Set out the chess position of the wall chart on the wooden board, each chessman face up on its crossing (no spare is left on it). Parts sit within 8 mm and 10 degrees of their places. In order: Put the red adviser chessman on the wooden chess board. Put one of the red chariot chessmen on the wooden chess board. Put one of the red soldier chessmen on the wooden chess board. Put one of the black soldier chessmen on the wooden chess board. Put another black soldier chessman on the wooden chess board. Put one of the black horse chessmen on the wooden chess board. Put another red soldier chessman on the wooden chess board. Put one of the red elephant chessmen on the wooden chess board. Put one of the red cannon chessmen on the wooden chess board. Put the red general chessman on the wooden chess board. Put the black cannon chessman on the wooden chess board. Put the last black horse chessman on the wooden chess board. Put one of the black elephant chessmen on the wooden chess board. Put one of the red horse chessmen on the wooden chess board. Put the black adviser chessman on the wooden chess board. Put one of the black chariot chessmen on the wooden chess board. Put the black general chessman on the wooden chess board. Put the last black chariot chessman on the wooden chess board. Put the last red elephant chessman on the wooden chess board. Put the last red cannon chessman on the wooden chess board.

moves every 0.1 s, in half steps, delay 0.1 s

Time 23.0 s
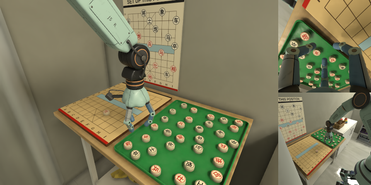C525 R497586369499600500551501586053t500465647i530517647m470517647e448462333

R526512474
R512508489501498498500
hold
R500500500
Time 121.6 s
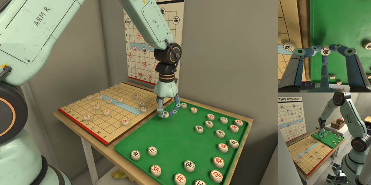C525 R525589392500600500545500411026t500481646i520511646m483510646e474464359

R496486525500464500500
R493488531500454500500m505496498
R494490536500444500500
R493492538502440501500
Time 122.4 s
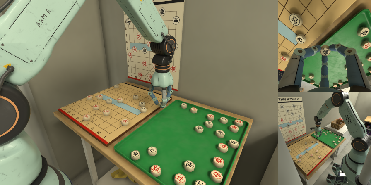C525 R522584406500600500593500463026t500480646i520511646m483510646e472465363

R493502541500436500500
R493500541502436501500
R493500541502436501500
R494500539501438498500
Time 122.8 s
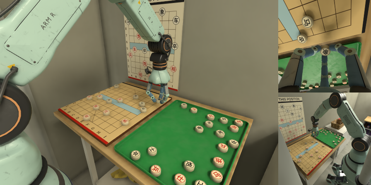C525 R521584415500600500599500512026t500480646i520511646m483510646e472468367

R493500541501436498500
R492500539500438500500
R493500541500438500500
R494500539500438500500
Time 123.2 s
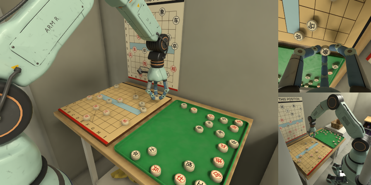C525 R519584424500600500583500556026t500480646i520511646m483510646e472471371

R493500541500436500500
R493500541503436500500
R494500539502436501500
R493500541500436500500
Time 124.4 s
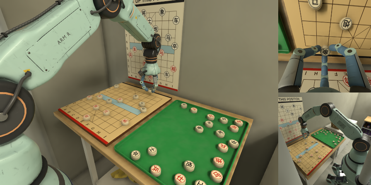C525 R515587449500600500460500591026t500480646i520511646m483510646e471485384

R497516513500482500500
R499520507501492498500
R500526503
R500522500
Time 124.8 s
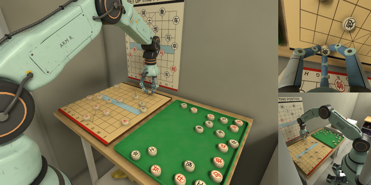C525 R515590452500600500446500584026t500480646i520511646m483510646e472489387

R500514500
R500506500
hold
hold
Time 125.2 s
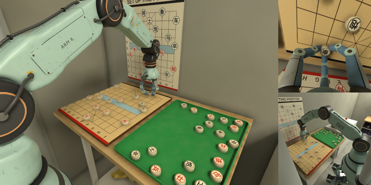C525 R515593452500600500446500584026t500481646i520511646m483510646e472491387

Rt500502499i497499499m503499499
R500500500t500499500i500500501m501500500
Rt500498500i502501500m498501500
R500498500t500496500i504502500m496502500
R500496500t500488500i509505500m490506500
R500490500t500487500i510506500m488507500
R500482500i506504500m491505500
R501474498t500496500m496503500
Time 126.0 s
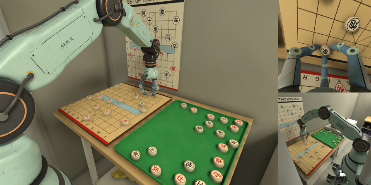C525 R515592452500600500446500584045t500470646i528516647m474515647e472490387

R508476493499498502500
R515484484499494502500
R531488471500492500500
R545488457500488500500
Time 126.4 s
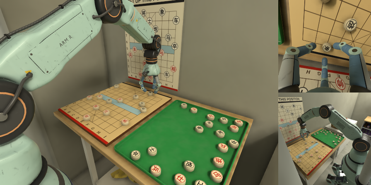C525 R516588450500600500444500583053t500466646i530517646m470517647e472488385

R559488445500484500500
R567492436500482500500
R571494434500482500500
R573494431500480500500
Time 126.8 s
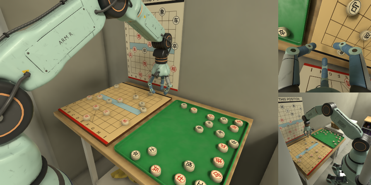C525 R528585439500600500435500576053t500466646i530517646m470517647e477485379

R576498428498480499500
R575504429498480499500
R573508431500480500500
R570508435501482498500
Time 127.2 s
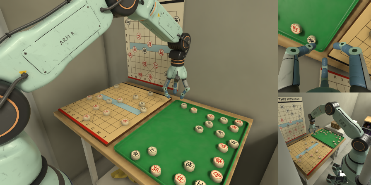C525 R545585423500600500424500565053t500466646i530517646m470517647e485485373

R561510444500486497500
R549512452498488499500
R535512466500490500500
R522512479500494500500
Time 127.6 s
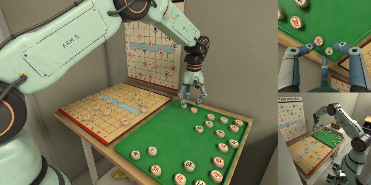C525 R558587410500600500417500556053t500466646i530517646m470517647e492488367

R510508490
hold
hold
hold
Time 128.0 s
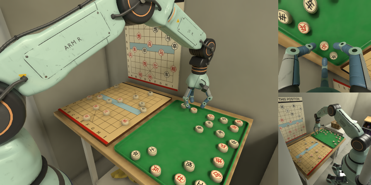C525 R561589407500600500416500553053t500466646i530517646m470517647e494489366

R500500500
R501506498t500504500i496498500m504497500
R501516498
R501524498t500504500i496498500m504497500
R500524500t500504500i496498500m505497500
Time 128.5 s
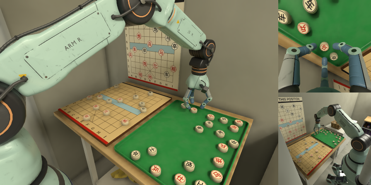C525 R561590407500600500416500554047t500468646i528516646m473516647e494490366

R500522500t500504500i496498500m505498500
R500516500t500504500i496497500m505498500
R500510500t500504500i496497500m505497500
Rt500504500i496497500m504497500
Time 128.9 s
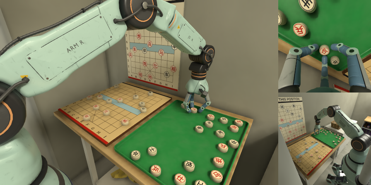C525 R561595407500600500416500554037t500473646i523514646m478513647e495492367

Rt500504500i496498500m504497500
Rt500504500i496498500m505497500
Rt500504500i496498500m505497500
Rt500501500i499499500m502499499
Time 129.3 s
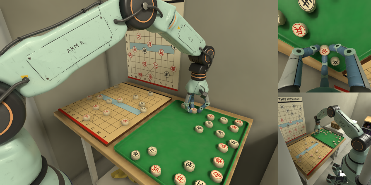C525 R561595407500600500416500554027t500478647i519511647m483510647e495493367

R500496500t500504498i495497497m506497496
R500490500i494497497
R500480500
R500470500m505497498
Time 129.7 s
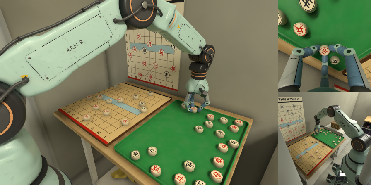C525 R561594407500600500416500554026t500478646i519511646m483510646e495492367

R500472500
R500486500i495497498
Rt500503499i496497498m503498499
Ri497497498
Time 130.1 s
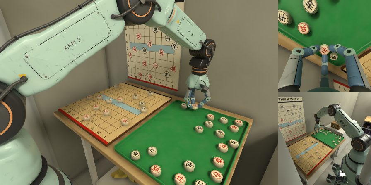C525 R561589407500600500416500554025t500478646i518511646m484509646e494490366

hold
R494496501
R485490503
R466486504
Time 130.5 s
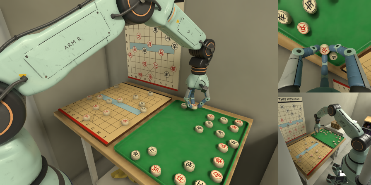C525 R560589407500600500416500554026t500478646i519511646m484509646e494489366

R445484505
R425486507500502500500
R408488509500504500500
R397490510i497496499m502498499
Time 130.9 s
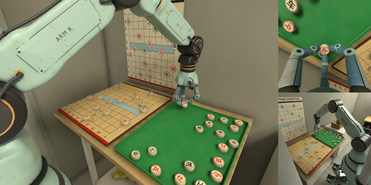C525 R547586409500600500416500554026t500478646i519511646m484509646e487480366

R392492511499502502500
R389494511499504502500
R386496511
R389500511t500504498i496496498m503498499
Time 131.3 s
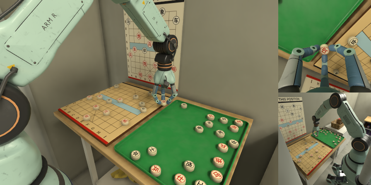C525 R523584411501600500418501557026t500478646i519511646m484509646e474468366

R389504511499504502500t500505498i496495498
R394506510
R394508510502504501500t500504499i496496498m502498499
R404510511t500503499i497496498
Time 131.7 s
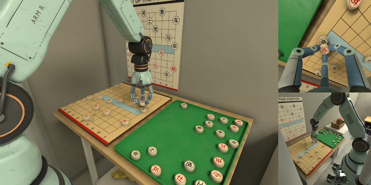C525 R499585414501600500419501558026t500478646i519510646m484509646e463461366

R418510509499502502500
R438512507m501499499
R459514503
R479518501
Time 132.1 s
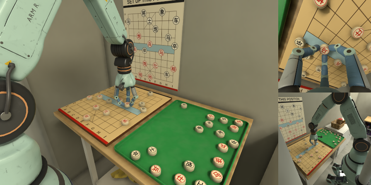C525 R483588416501600500420501560026t500477646i519510646m484509646e456459367

R492524501
R499524502
R500518500
R500510500
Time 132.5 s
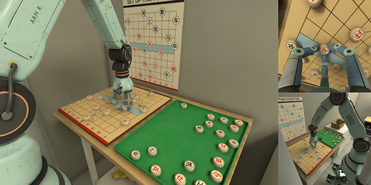C525 R481593416500600499420500559026t500477646i519510646m484509646e456460369

hold
Rt500505499i496497499m502498500
Rt500505498
Ri495497498
Rt500502499i498498499m501499499
R500500500t500499500i500500499m500500499
Rt500497500i502501500m498501499
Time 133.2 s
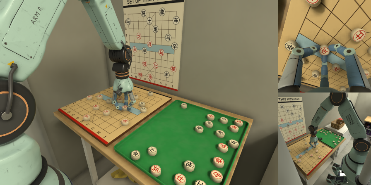C525 R481593416500600500420500560026t500478646i519510646m483509647e456461370

Rt500496500i504502500m496502500
R500496500t500490500i509506500m489507500
R500492500t500491500i509506500m489507500
R500486500t500493500m491506500
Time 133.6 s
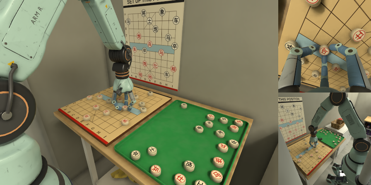C525 R481593416500600500420500559036t500472646i523512646m479511646e456461370

R502478501
R504476495
R507480482
R513486464500496500500
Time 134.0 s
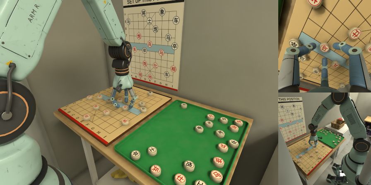C525 R481589415500600500420500560052t500466646i530517646m471517646e455459367

R521488445500492500500
R530488427500490500500
R537490409500490500500
R540492399500488500500
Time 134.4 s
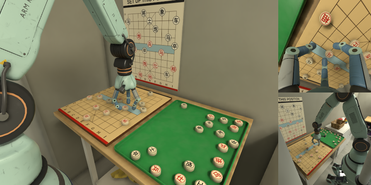C525 R485586404500600500417500556053t500466646i530517646m470517646e455454360

R544494391500486500500
R544496391498486499500
R546502388498486499500
R544506391498488499500
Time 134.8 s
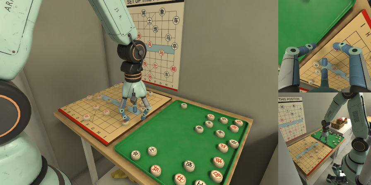C525 R494585381500600501412499547053t500466646i530517646m470517646e457450350

R542508393498488499500
R539510403498488499500
R534512417497490500500
R526512436497492500500
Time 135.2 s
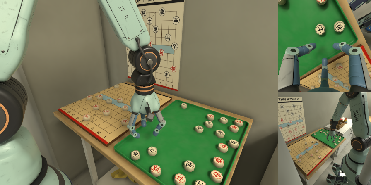C525 R503586358500600501408500539053t500466646i530517646m470517646e461449343

R518512458498494499500
R510510478
R505506491
hold
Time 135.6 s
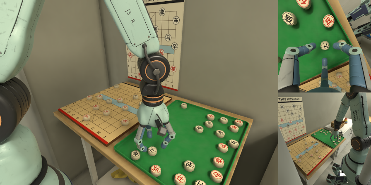C525 R507588348500600501406500535053t500466646i530517646m470517646e465450341

hold
hold
R497510500t500504500i497498500m503498500
R496522502
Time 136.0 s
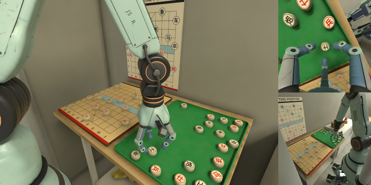C525 R507589348500600500406500535053t500466646i530517646m470517646e465450341

R497526503t500504500i497499500m503498500
R499524502t500504500i497499500m503498500
R500518500t500504500i497499500m503498500
R500514500t500504500i497498500m503498500
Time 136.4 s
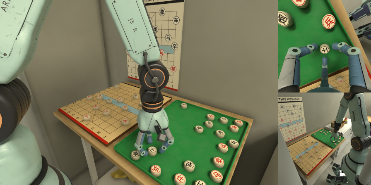C525 R507594348500600500406500535045t500470646i527515646m474515646e469453343

Rt500504500i497498500m503498500
Rt500504500i497498500m503498500
Rt500504500i497498500m503498500
Rt500504500i501501500m503498500
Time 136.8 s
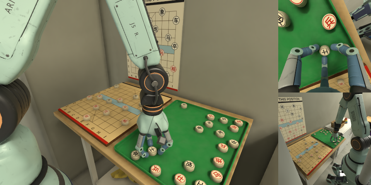C525 R507595348500600500406500535036t500475646i523513646m477513646e471454343

Rt500504500m503498500
Rt500504500m503498500
R500494500t500504500m499501500
R500486500t500504500
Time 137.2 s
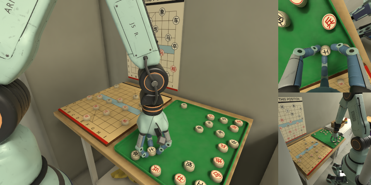C525 R507595348500600500406500535031t500480646i524514646m480511646e471454343

R498474499t500504500i501500500
R498468499t500504500
R500478500t500504500
Rt500504500
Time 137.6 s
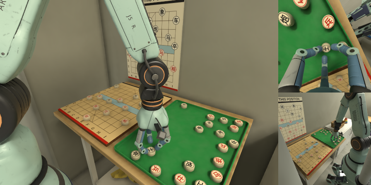C525 R507590348500600500406500535029t500485646i525514646m479512646e466451341

Rt500504500i501501500
Rt500504500
Rt500504500
Rt500504500
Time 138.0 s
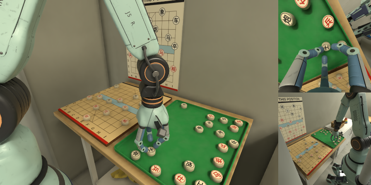C525 R507589348500600500406500535027t500490646i525515646m479512646e465450341

Rt500488501i498499501m498502501
Rt500476500i504502500m492505500
Rt500476500
R500496500t500484499
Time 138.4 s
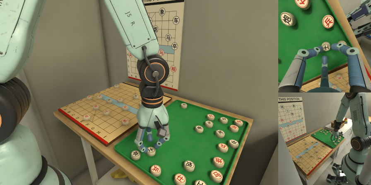C525 R507589348500600500406500535034t500482647i525515647m477514647e465450341

hold
R500498500
Rt500499500
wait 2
R496510499t500504500i496498500m503498500
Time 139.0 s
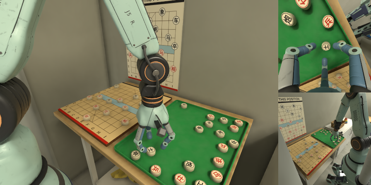C525 R507589348500600500406500535052t500466646i530517646m471517646e465450341

R491520498499498502500
R494524498t500504500m503498500
R498524499500500500500t500504500i496498500m503498500
R500520500t500504500m503498500
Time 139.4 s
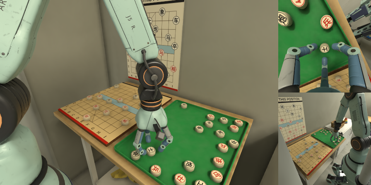C525 R506592348499600500406500534045t500469646i526515646m473516646e468452342

R500514500t500504500i497498500m503498500
Rt500504500i497498500m503498500
Rt500504500i497498500m503498500
Rt500504500i497498500m503498500
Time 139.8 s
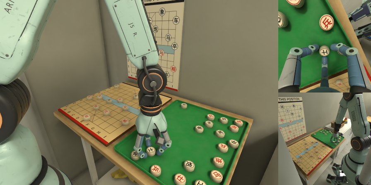C525 R506595348500600500406500534037t500474646i523513646m477513646e470454343

R502500501t500504500i497498500m503498500
Rt500504500i497498500m504498500
Rt500504500i496498500
R500494500t500502500i501501500m499501500
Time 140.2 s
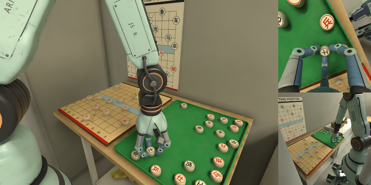C525 R506595348500600500406500534029t500479646i520511646m480511646e470454343

R500484500t500502499i497498499m503498499
R500474500t500503498i495497497m506497497
R497470500t500504498i494496497m507496497
R500478500i494497498
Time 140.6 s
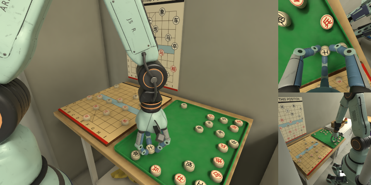C525 R506592348500600500406500534027t500480646i519511646m480511646e468452342

Rm505497498
hold
hold
R498494512500498500500
